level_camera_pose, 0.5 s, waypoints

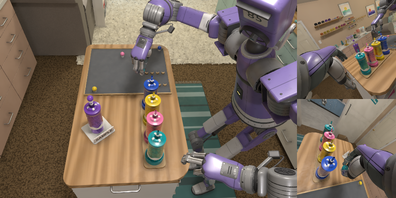R 4 639 701, -1 100 0, -47 0 -88, 15, tips 15 31 124, 24 60 125, 6 62 125, -10 43 56. L 183 625 270, -29 91 30, 89 37 -27, 85, tips 15 4 124, 24 -97 125, 7 -97 125, -10 -40 66. Base. Camera 849, 4 76 64, 100 -5 0
R501660425499600500453500412015t500500500i500500500m500500500r500500500 L546656317471591530589537473085t500500500i500500500m500500500r500500500 B500500500

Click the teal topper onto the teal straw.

R507645393500600500442499418000t501511497i499494498m500495498
